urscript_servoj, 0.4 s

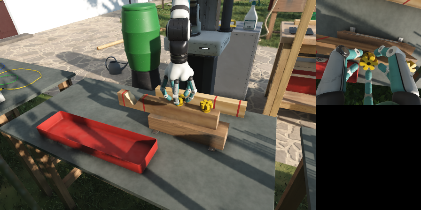R joints -17 30 103 0 48 -31, 569 154 176, -1 0 -100, 68 74 -1, 56, tips 0 -36 146, 34 -11 146, 21 29 146, -21 29 147, -35 -11 146. Torso joints 719. Base. Camera 1178 403 584, -72 -41 -56, -46 89 -6
servoj([-0.2908, 0.5155, 1.8017, 0.0013, 0.8292, -0.5390])
rq_move(165)
set_thumb([0.000, -0.036, 0.146])
set_index([0.034, -0.011, 0.146])
set_middle([0.021, 0.029, 0.146])
set_ring([-0.021, 0.029, 0.147])
set_little([-0.035, -0.011, 0.146])
set_torso([0.719])
set_base([0.000, 0.000, 0.0000])

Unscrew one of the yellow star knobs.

servoj([-0.2903, 0.5109, 1.8093, -0.0005, 0.8193, 0.3270])
rq_move(164)
set_thumb([0.000, -0.037, 0.146])
set_middle([0.021, 0.030, 0.146])
set_ring([-0.021, 0.030, 0.147])
set_base([0.000, 0.000, 0.0001])
